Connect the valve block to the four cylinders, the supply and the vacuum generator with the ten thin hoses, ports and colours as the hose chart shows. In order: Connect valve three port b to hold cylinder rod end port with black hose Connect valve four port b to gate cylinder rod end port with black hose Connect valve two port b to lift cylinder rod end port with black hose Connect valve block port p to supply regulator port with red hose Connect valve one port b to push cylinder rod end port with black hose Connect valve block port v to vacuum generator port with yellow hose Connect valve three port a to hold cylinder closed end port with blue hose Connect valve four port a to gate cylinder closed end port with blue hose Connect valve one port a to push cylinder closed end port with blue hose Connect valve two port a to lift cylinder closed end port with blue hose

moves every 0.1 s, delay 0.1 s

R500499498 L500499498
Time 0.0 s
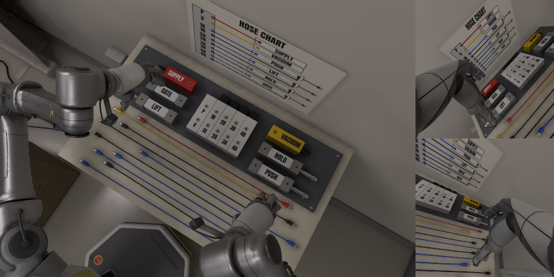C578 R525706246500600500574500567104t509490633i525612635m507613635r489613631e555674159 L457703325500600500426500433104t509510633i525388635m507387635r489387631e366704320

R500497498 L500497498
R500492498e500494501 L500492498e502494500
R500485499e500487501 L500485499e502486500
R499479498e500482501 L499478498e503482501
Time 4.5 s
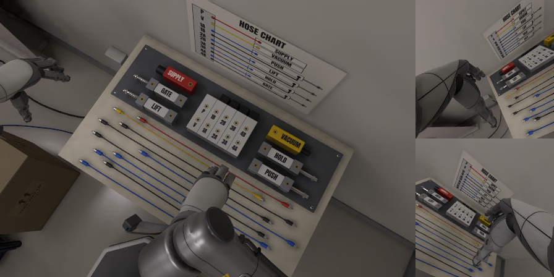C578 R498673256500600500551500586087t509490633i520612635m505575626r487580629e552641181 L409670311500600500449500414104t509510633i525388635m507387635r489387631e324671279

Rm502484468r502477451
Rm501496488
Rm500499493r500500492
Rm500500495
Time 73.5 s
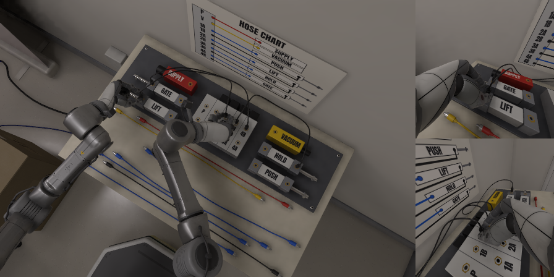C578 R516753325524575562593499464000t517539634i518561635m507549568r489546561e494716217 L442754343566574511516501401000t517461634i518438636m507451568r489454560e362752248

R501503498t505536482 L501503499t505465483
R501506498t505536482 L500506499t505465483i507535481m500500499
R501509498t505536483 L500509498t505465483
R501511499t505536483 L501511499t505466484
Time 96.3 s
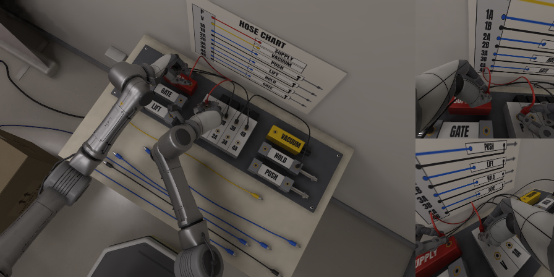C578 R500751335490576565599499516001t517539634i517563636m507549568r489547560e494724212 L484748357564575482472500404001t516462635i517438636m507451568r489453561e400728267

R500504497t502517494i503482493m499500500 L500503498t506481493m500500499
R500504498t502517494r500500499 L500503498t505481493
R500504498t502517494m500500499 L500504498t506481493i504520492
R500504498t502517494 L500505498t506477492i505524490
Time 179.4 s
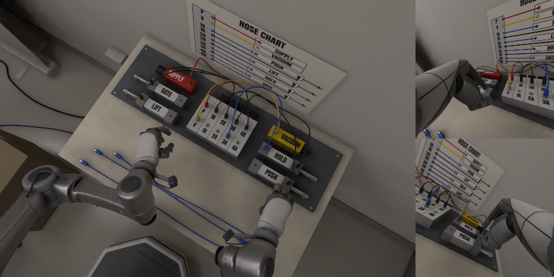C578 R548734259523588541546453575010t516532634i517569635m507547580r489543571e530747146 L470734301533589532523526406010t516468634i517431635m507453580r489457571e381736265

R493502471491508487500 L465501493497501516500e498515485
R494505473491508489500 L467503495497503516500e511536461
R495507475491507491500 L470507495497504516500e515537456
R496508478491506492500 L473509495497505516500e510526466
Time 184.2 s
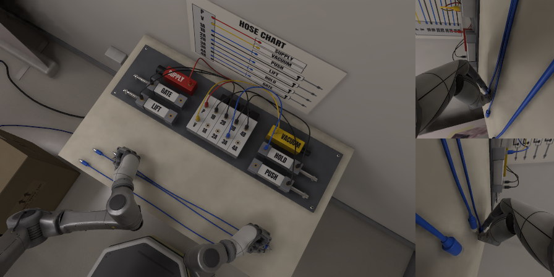C578 R545769222568563463551496586001t516537635i517563636m507547580r489544571e526751139 L424769295437563545445504417000t517462633i517439634m507453574r489457566e360759236

R500499499t502519493i503484494m500500496r500500497 L500499500t501485495m500500497r500499497
R500497500t502518494m500500497r500500497 L500497500t501485495m500500497
R499492500t502517494m500500497r500500497 L500492499t501484495m500499497r500499498
R498487500t501512496i501490496m500500497r500500497 L501487498t501489497i501508498e507501499
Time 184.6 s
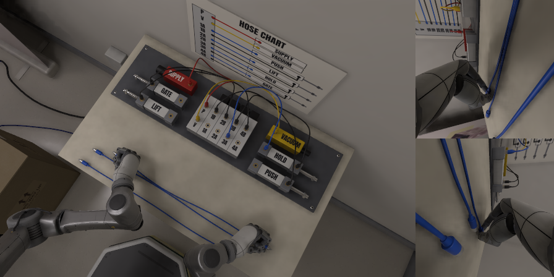C578 R546769222568563463551496586000t517539634i518562635m507547576r489544567e526751139 L424769295437563545444504417000t517462634i517439634m507453570r489455562e360759236

R496482500t500507498i500494498m500500497r500501497 L502482497t500494498i500504499r500498499e513504494
R495480501t501507498m500500497r500501497e497501510 L503480496t500495498e516505491
R496487501t501507498m500500497r500501497e495502508 L502487497t500494498i501507498e511503494
Rt501508498i501493498m500500497r500501498e497501504 Lt500492498i501509497
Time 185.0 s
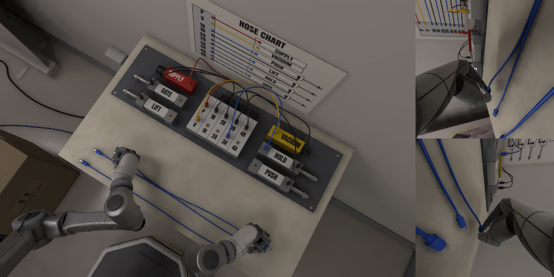C578 R544762223568563463551495586000t517539634i517562635m507547572r489545563e526751141 L426761294437564545444505417001t517461633i517437635m507452568r489453560e365760233

R499499500 Lt500494498i501507498
Rt500508498m500501498r500501499 Lt500495498i501506498
R499498501 L500498501t500495498
R500493510e493503512 L504493507t500494498m500500501e511500500
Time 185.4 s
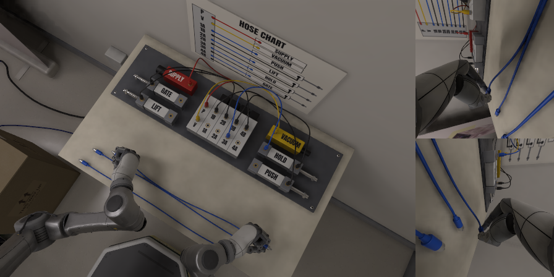C578 R544761223568563463551495586000t517539634i517563635m507548570r489546561e526752142 L426761294437563545445505417001t517461633i517437635m507452568r489453560e365760233

R501487520501500499500e485506522 L509488515501499499500e520500499
R502484530502500499500e480507531 L514484523502499499500e524496509
R503483537502500498500t500508497i501492497e486500537 L518483528502499499500t500492498i501506498e524490519
R504487541502500498500t501510497i502490497m500500499 L519487532502499499500t500491498i501508498
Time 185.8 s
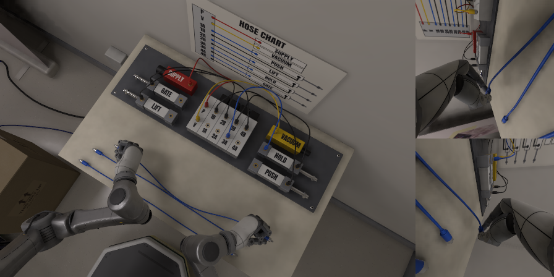C578 R545757231568563463551494586001t517539634i517563635m507549569r489546561e520754150 L430757301437563546445506416001t517462633i517437635m507452569r489453560e372760234

R505492543502500498500t501512496i502488496 L521492533503499498500t501489497i502510497m500500499
R505495543503499499500t501514495i502487495 L522495534503499498500t501488496i502512496
R506497543503499499500t501516495i502486495 L521497534t501487496i502514495
R508499543t502517494i503484494 L521498534502500499500t501485495i502516494
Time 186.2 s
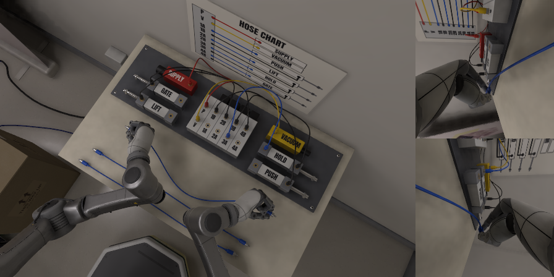C578 R547753250570562465552491585000t517539634i517562635m507549568r489546561e518750167 L439753316437563546448509415000t517461633i518437635m507452568r489453560e383754243

R510499542502499499500t502517494r500501499 L521499534502500498500t501485495
R512502534t501517494e502484525 L519503530502500498500t501485495e516484517
R512506525502499499500t501516494 L515506524t501485495e509484518
R508509514t501516494 L508509514t501485495i503516494e503490511
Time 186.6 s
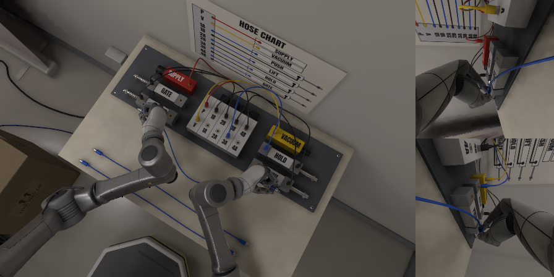C578 R552753268570562465552489585000t517539634i518562635m507549568r489547560e516743181 L449753331437562546449511415000t517460634i517438635m507452568r489453560e392747251

R503511505t501516494 L502511505t501485495
R501507500t501516494 L499508500t501487496i502513496
Rt500511496i501489496 Lt500492498i501508498
Rt500507498i500494498 Lt500494498i501507498
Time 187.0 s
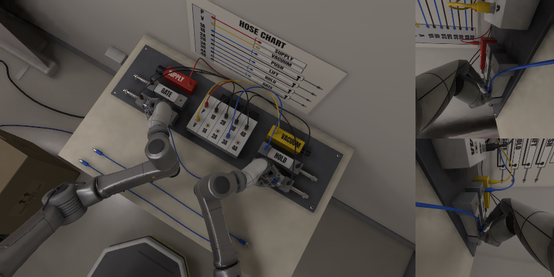C578 R554758273571562466551488585000t517539634i518562635m507549568r489547560e516742183 L451758335437562547449512415000t517460634i517438635m507452568r489453560e393745253

Rt500507498 Lt500494498
Rt500508498r500499501 Lt500494498m500500501
Rt500508498 Lt500492498i501509497
R499500499t500506498i501495498m500500501 Lt500492498
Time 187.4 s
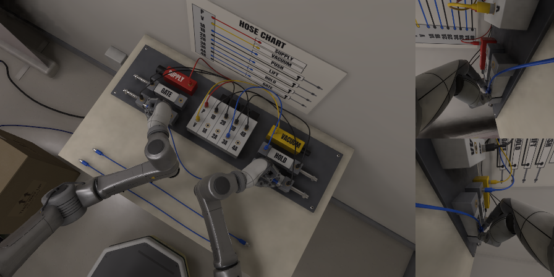C578 R554758273571562467551487585001t517538634i517562635m507549568r489547560e516742182 L451758335438563547449513415000t517461634i517437636m507452568r489453560e392745253

R499501499t500505499i500496499m500499502r500499502 L500501499t500493498i501508497
R500502499t500504499i501497499m500499503r500499503 L500502499t500494498i501507498
R500503499t500504499m500499503r500499503 L499503499t500495498i501506498r500501501
R500504499t500504499i501496499m500500503 L499505499t500496499i501505499m500500501
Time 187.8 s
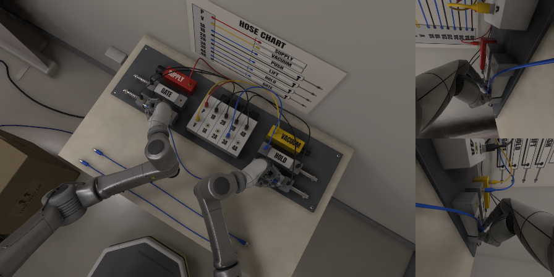C578 R554758273571562467551487585001t516538634i517563635m507547570r489545563e516742182 L451758335438562547449513415000t517461634i517437636m507452569r489453560e392745253

R500505499 L500506500t500497499m500500502r500501502
Lt500497499i501505498m500501503r500501503
Rt500503499r500500501 Lt500497499m500501503
Rt500503499m500500501 Lt500497500i501504499m500500503r500501502
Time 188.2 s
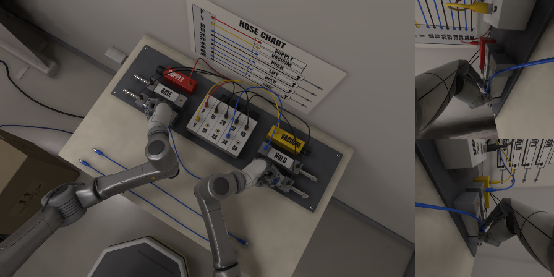C578 R554758273571562467551487585001t517539634i517564636m507548573r489545564e516742182 L451758335438562547449513415001t517462634i517436636m507453571r489455563e392745253

Rt500502499r500500502 Lt500498499r500501502
Rm500500502 Lt500497499m500500502
Rt500507498i501491497 Lt500493498i501508498r500500502
R500501499t501513496i503485495m500500499r500500499 L499502499t501487496i503514495m499500500r500499500
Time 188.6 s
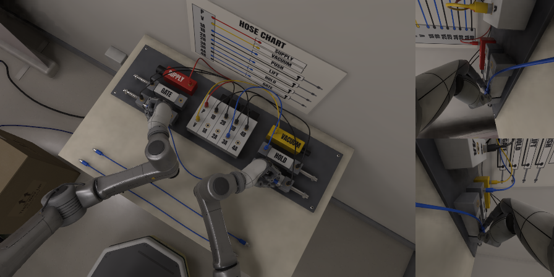C578 R554758273571562467551487585001t517538634i517564636m507547575r489545566e516742182 L451758335438562547449513415001t517462634i517437636m507453574r489456566e393745253

Rt501518494i503480493m500500497r500501497 L499501499t501482494i503518493m500500497r500499498
R500501499t501517494 Lt501483494i503519493
R499496500500500502500t501517494m500500497r500501497 L501496499499500499500t501483494m500500497r500499497
R498487503501500504500t501517494m500500497r500501497 L505487499498501497500t501483494m500500497r500499497
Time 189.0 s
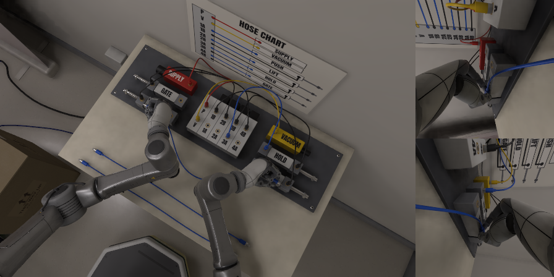C578 R554758273571563467551487585000t517539634i517562636m507548571r489546563e516742183 L451758335438563547449513415000t517461634i517437635m507453571r489455564e392745253

R498472505503499505500t501515495i503485494m500500497 L505472501496501495500t501485495i503515494
R500458504504499507500t500509497i502490496m499501497 L500458504495501493500t500491497i502510497m500499498r500499498
R503450502504500508500t500509498i502491497 L496450506495500493500t500492497i502509497m500499498
R503447501504500508500t500511497i502489496e509479517 L492447508495500494500t500490497i501511497e507480519
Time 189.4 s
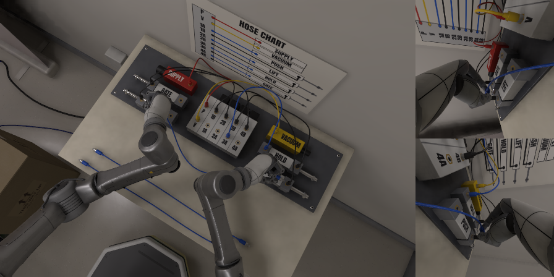C578 R554745275565570471551488585001t517538634i518562635m507548568r489547561e517739185 L452745336444570544448512415001t517461634i518437636m507452569r489453561e394742255

R503447501503501507500t501513496i502487496e509477519 L489446509495499494500t501487496i502513495e507477521
R504447501502501507500t501515495i502485495e507475522 L487447510495498494500t501485495i502514494e508475521
R504449502503502509500t501517494i502484494e505473523 L489449511493498493500t501484495i503516494
R506452503504503512500t501518493i502482492 L491451513492498491500t501482493i502517493
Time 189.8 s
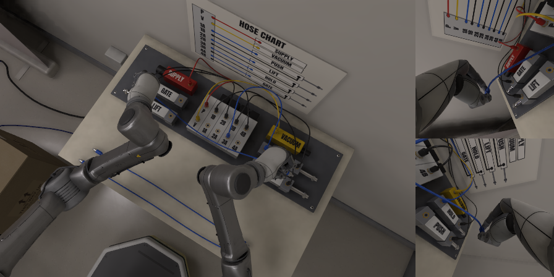C578 R556723276556579474553490584001t517539634i518562636m507549567r489547561e521730193 L448723341451579537451510414001t517461634i517438635m507451567r489453560e397733264

R508461509505504514500t501518493 L497460516491497489500t501482493
R511472519506506514500t501518494i503482493 L506473521490495488500t501482493i503518493
R514481527506508514500t501516495i503485495r500500499 L513482527490494488500t501483494
R514487532506510514500t501517494i503484494 L516486531490493488500t501483494
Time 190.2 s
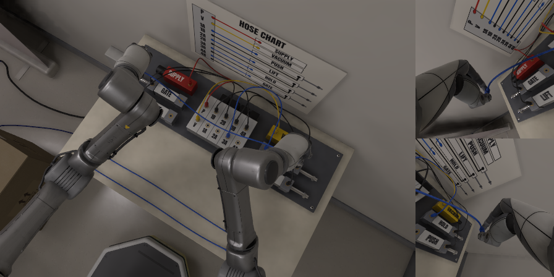C578 R559708283536590477561496579000t517539634i517562635m507549567r489547561e521717204 L449708349464591521457504410000t517461634i517437635m507451567r489453560e404719271

R513489534507511513500t501518494i503482493 L517489531492492488500t501483494
R513490534509512511500t501518494 L517490531493492488500t501483494
R511492532510512511500t501518494 L516491529494492487500t501483494
R509493530510512510500t501518494 L515493526495492487500t501483494
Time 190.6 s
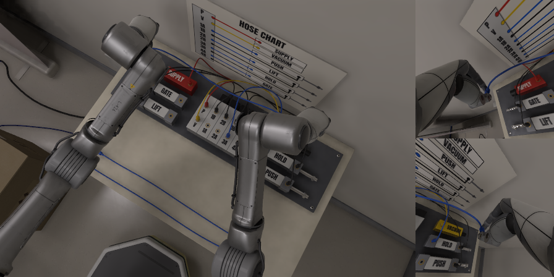C578 R564704299513598482574503567000t517539634i517562635m507549567r489547560e517698215 L458704363479598504468497405000t517461634i517437635m507451567r489453560e414701276

R506495526511512509500t501518494 L513495522496491487500t501483494
R502497521512513508500t501518494 L510497518497491486500t501483494
R498499517514513507500t501518494 L508499511498491485500t501483494
R493502514515512507500t501518494 L508503505499491484500t501483494
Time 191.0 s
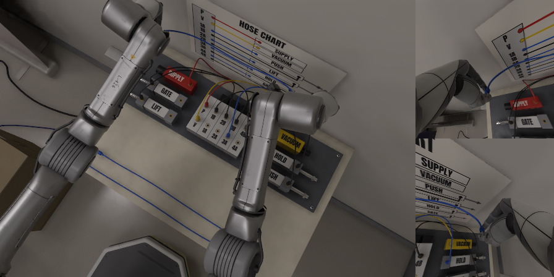C578 R565703312494600500586505551000t517539634i517562635m507549567r489547560e513680222 L465703372502600493481494402000t517461634i517437635m507451567r489453560e419682279

R489507512514511506500t501518493 L510507500499491484500t501485495i503515495
R486511512514512506500t501515495i503485494 L513510497499491485500t500491497i502510497
R483515513515512505500t500509497i502490497 L516514494500491485500t500493498i501508498
R481517513515511504500t499507497i501492497 L518517492501491485500t500493498
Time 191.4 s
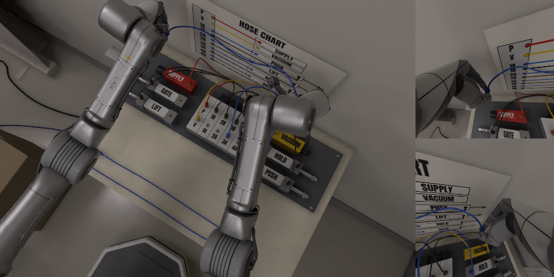C578 R560706319487597520593505537000t517539634i517562635m507549567r489547560e511686222 L471706372523597493492495400001t517461634i518437636m507451567r489453560e418687278

R480520513515511504500t500509497i501491497 L519520490501492485500t500492498i501510497
R479522513515511504500t500508497i501492497 L520522489501492485500t500492498i501509497
R477527509515511503500t500511497i502490497 L518527486501492485500t500491497
R475533502515511502500t500509498i501492498 L514534482502492485500t500491497
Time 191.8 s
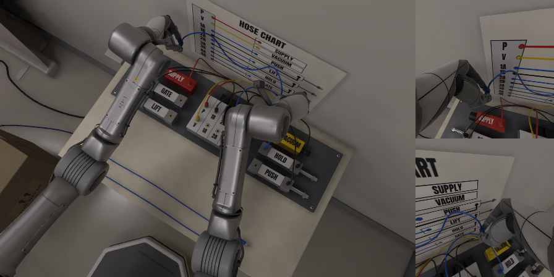C578 R551715326487589544597504522001t516538634i517562635m507549567r489547560e505700220 L481715369546589499504496400001t517462634i517437636m507451567r489453560e420702272

R473536491513509500500t500510497i501490497e483552480 L506536476503493487500t500491497e491551474
R471532476511506499500t500512496i502488495e492555470 L497533469503495490500t500489497i502511496e476554477
R469528466508504499500t500514496i502486495e503553462 L491530465503497492500t500487496i502513495e465551481
R469528463506503500500t501516495i503485494e510545460 L488530464502498494500t501486495i503515495e459544484
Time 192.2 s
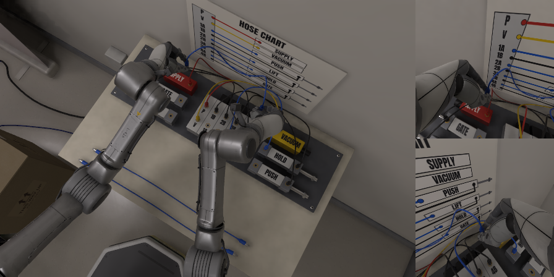C578 R540729321493579561599501510001t517538634i517562635m507549567r489547560e498723211 L483730358560579507513499401001t517461634i517437635m507451567r489453560e415725261

R472530465504502500500t501518494i503483494e515536461 L487531467501499496500t501484494i503516494e457536488
R476533467502501500500t501518494i503482493e520527462 L488533471501500497500t501482493i503518493e455528491
R482532474501500500500t501518494e520518468 L490533477t501483494e463520492
R489528482t501518494e517509478 L493528485t501483494e479513492
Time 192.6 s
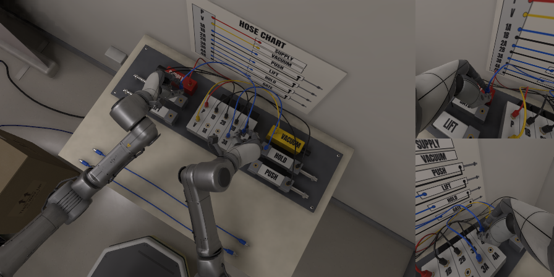C578 R528742307496575566600499506000t517539634i517562635m507549567r489547560e503741193 L477744345565575511516501401000t517460634i517437636m507451567r489453560e397742254

R495519490t501518494e513503488 L496519492t501483494e491507494
R500508495t501518494 L498508497t500488496i502513495
R500502498t500515495i503484494 Lt500493498i502508497
Rt500509497i502490497 Lt500493498
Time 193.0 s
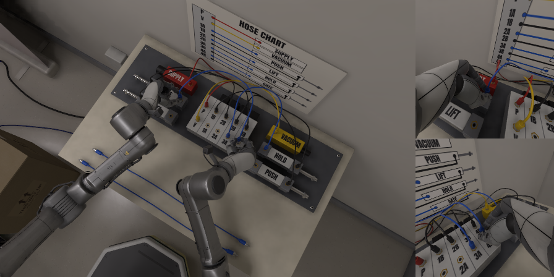C578 R526749303496575566600499507000t517539634i517562635m507549567r489547560e508744186 L476751342565575510515500401000t517461634i517437635m507451567r489453560e390747251

Rt499507497i501492497 L499499499500500499500t500493498i501508498
Rt499508497 Lt500492498
Rt499508498 L500499498500500500500t500492498
Rt500509498 Lt500492498
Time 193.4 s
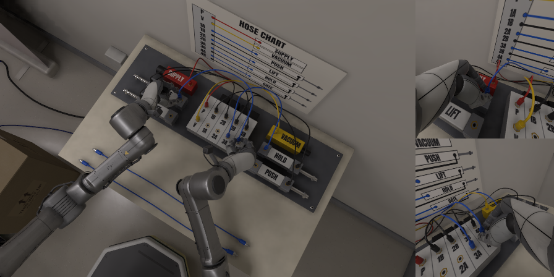C578 R526749303496575566600500507001t516538634i517562635m507549567r489547560e508744186 L476751342566575510515500401001t517461634i517437636m507451567r489453560e390747251

Rt500509498 L500498499t500492497
R501499498t500509497 Lt500492497
Rt500509497 Lt500493498
Rt499509497 Lt500493498
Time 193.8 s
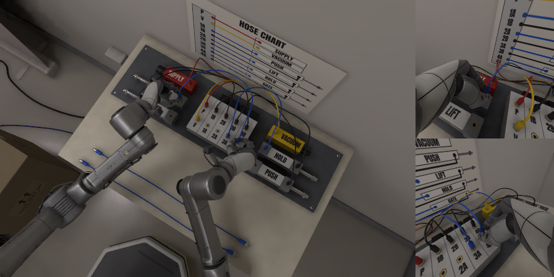C578 R526749303496575566600500507001t516538634i517562635m507549567r489547560e509744186 L476751342565575510515500401001t517461634i517436636m507451567r489453560e390747251

Rt499508498 Lt500493498
Rt499508498 Lt500492498
Rt499508498 Lt500492498
Rt499509497 Lt500492498
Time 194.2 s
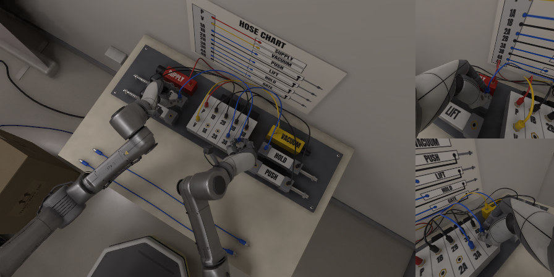C578 R526749303496575566600500507001t516538634i517562635m507549567r489547560e509744186 L476751342565575510515500401001t517461634i517437636m507451567r489453560e390747251

Rt499509497 Lt500492498
Rt499509497 Lt500492498
Rt500510497i502490497m500500501r500500501 Lt500491497i502511496m500500501
R500501498t500516495i502485495e504498501 L500501498t501485495i503516494e498499503
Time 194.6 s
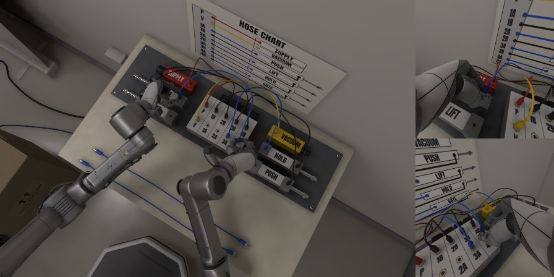C578 R526749303496575566600500507001t516538634i517562635m507549567r489547560e509744186 L476751342565575510515500401001t517461634i517437636m507451567r489453560e390747251

R500503498t501517494i503484494e507497500 L500503498t501484494i503517494e495499504
R500503498t500517495e508496499 L500504499t501483494e497499502
R499504499t500516495i503483494e507496500 L500504499t501483494e499499500
R500504499t500516495e504497500 L500504498t501484494i503518493
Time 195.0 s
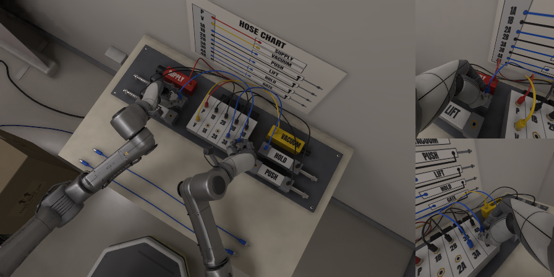C578 R526751303496575566600499507000t517539634i518562635m507549568r489547561e511743185 L476752342565575510515500401000t517460634i517437636m507452568r489453560e389747252

R500504499t500516494m500500499e501499501 L499504498t501484494
R500504498t500516494r500500499 L499504499t501484494
R500504498t501518493i503482492 L500504499t500484494
R500504499t501522492i504478491 L500504499t501480493i503521492
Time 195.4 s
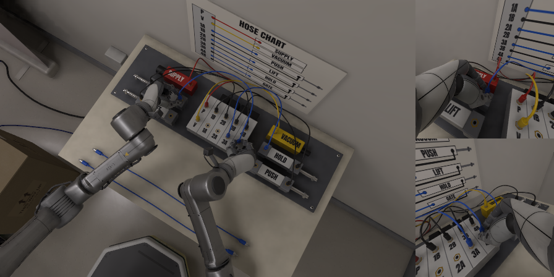C578 R526753303496575566600499507000t517539634i517562636m507549567r489547560e512743184 L476754342566575510515500401000t517460634i518437636m507452568r489453560e388747251

R500503500t501525490i504475489 L500503499t502477491i504524490
Rt502529488i502473487 Lt502474489i504527488
Rt503532485i499471484 Lt503470487i506531485
Rt504535483i503467481 Lt503467484i507534482
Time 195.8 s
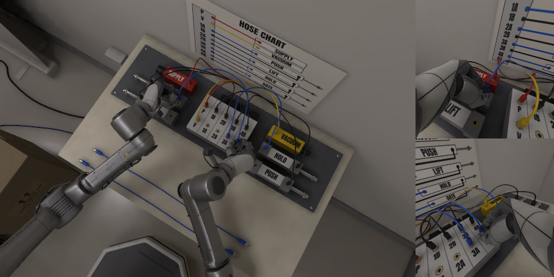C578 R526753303496575566600500507000t517539634i519561635m507549567r489547560e512743184 L476754342566575510515500401000t517460634i517438636m507452568r489453560e388747251

R500502499t504535483 L500503498t503466483i507535481
R500505499t504535483 L500505499t504466483
R500508499t504535483 L500508499t504467484
R500511499t504534484 L501511499t503467484m500500499
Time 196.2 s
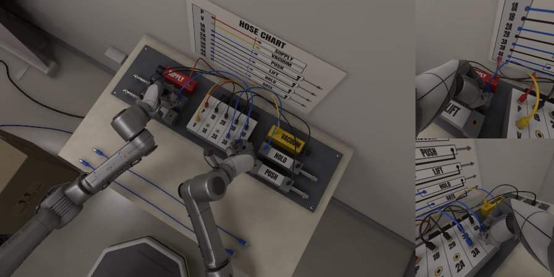C578 R526753303496575566600499507000t517539634i519561635m507549567r489547560e512743184 L476755342566575511515501401000t517459634i518437636m507451568r489453560e388747251

R500512500t504534484 L501512499t503467484
Rt504534484 L500512499t503467484
R500507499t504534484 L500507499t503467484
R500503499t504534484 L500503499t503467484
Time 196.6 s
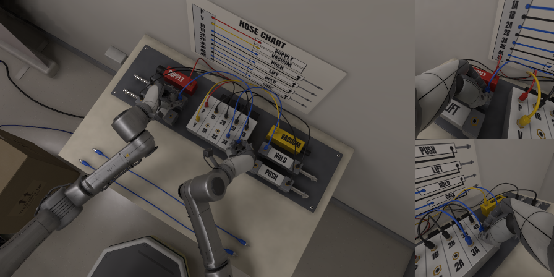C578 R526755303496574567600499507000t517540634i519561635m507549567r489547560e511744184 L476756342566574511515501401000t517459634i518437636m507451567r489453560e388748250

R500499500t504534484 L500500500t503467484
R500497499t505534484 L500497499t503467483
R500496499t505534483 L500496499t503466483
R500496499t504530486i505471485 L500496499t503467484i506534482
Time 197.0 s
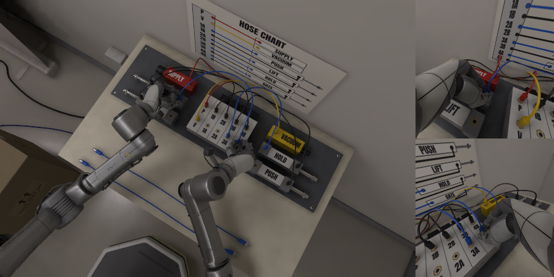C578 R526754303496575566600500507000t517539634i518561635m507549567r489547560e511744184 L476756342565575510515500401000t517460634i518438636m507452567r489453560e389748251

Rt503522491i503479490 Lt503468485i506533483
Rt503524491i504477490 Lt504466483i507535481
Rt504528488i505474487 Lt504466483
Rt502519493i503482492 Lt502477491i504524490
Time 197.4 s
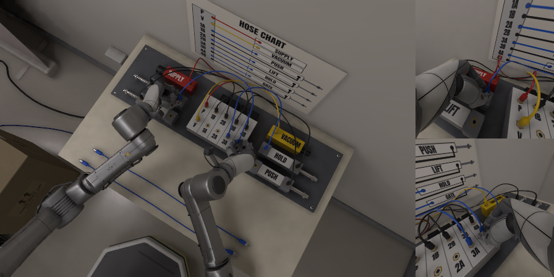C578 R526754303496575566600500507000t517539634i517561635m507549567r489547560e511744184 L476756342565575510515500401000t517460634i517438636m507452567r489453560e389748251

R499499498t501505499i501496499 L499499498t500494498i501506498
R500500498t500499500i500501500 L499500498t500501500i500499500
R500501498
Rt500499500 L500501499t500501500
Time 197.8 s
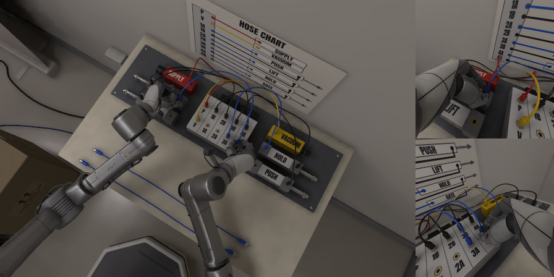C578 R526754303496575566600500507003t516537634i517563636m507549567r489547560e511744184 L476756342565575510515500401002t517461634i517435636m507452567r489453560e388748250

Ri500501500 Li500500499
R500497497t499497500i499503500 L497498499t499503500i499497500
R500489490t499494499i499506499m500499505r500498504e506499497 L491489498t499507500i499495500m500501505r500502504
R501481481499500499500t499496500i499505500m500499504r500499505e510499493 L483480495501501501500t499506500i499496500m500501504r500501506
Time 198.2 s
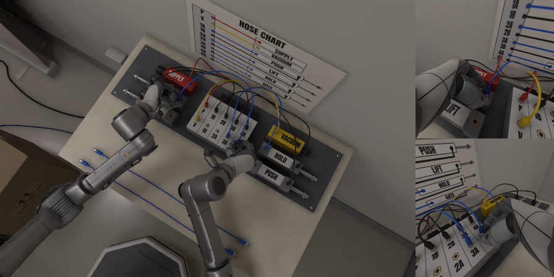C578 R526753301496575566600500507007t516534634i517566635m507548568r489546561e512744183 L474754342565575510515500401007t516465634i517432636m507452568r489454561e387748251

R501476471497498498500i500502500m500499508r500499507e512501488 L474475489503504503500t500503500m499501508r500501506
R501475465495497497500m500500505r500499506e514501486 L469473485505507505500i500500499m499500505r500501506
R500479470493496496500i500499500m500500503r500499505 L473477485506510508500i500501500
R500484477492494494500m500500502r500499504 L480482488508512509500m500500502r500501503
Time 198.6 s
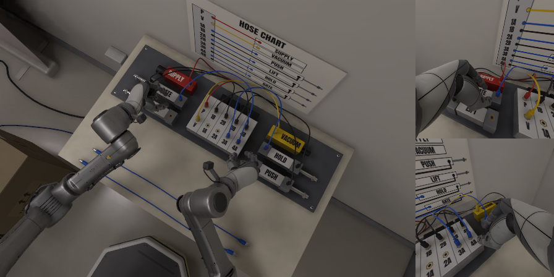C578 R527744289497578562599496510010t515532634i517569635m507547575r489544568e516745178 L464745337562578510508507401010t516468634i517430635m507453575r489455569e379749252

R500487482491494494500m500500502 L485487489509513510500m500500502r500501502
R500490485490494494500m500500502 L488489489509512510500m500500502
R500490486490494493500m500500502 L488490489509511509500m500500502
R499491486491494493500m500500502 L488491488509511508500m500500502e475492507
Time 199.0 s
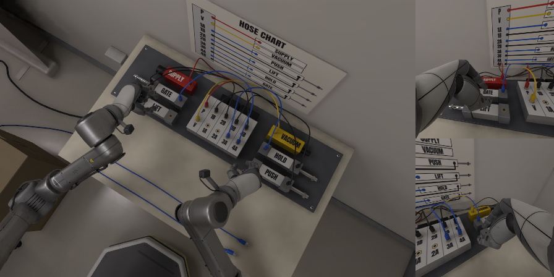C578 R527739281500587549597488521010t515532634i517569635m507547578r489544571e523741176 L456739332550586512486522403010t516468634i517431636m507453578r489457571e365746256

R498491487491495493500m500500502 L489491488510510508500m500500502
R499493487490495493500m500500502 L489492489511510508500m500500502
R499494487490494493500e512489502 L489493488511509508500
R499494487490494492500e513488501 L489494487511508508500
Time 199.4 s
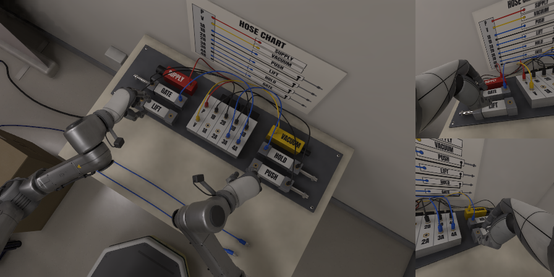C578 R526737276506592538594482530010t515532634i517569635m507547580r489544571e526739176 L451737328542589519471533410010t516468634i517431636m507453580r489457571e357744257

R499494486490494492500 L489495487511507507500
R499495484490494492500 L487495486511505507500
R499496483489494491500 L485497484511503509500
R499497480488494491500 L483497484511502509500
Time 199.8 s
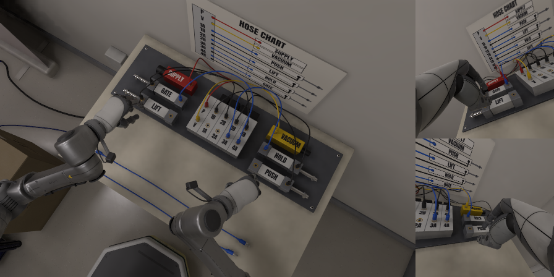C578 R526734268517596523586475543010t515532634i517569635m507547580r489544571e532734176 L445735322532589533458545421010t516468634i517431636m507453580r489457571e346743255

R499498477488494492500 L482498483509499510500
R499500476488493492500e501503495 L480500482507495511500
R499504475487493493500e466534494 L480504481505494513500
R499508473487494493500e450546493 L479507481504493514500
